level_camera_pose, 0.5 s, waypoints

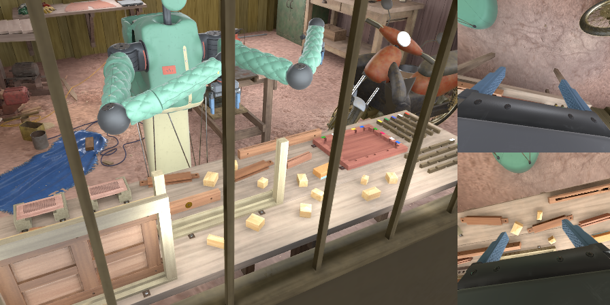R -20 749 1544, 0 100 0, 89 0 45, 110. L 465 754 2118, 0 100 0, 89 0 45, 110. Base. Camera 1038, 0 54 84, 100 0 0
R495687636500600500589500545110 L616689780500600500589500545110 B500500500

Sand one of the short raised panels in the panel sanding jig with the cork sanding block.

B477567527
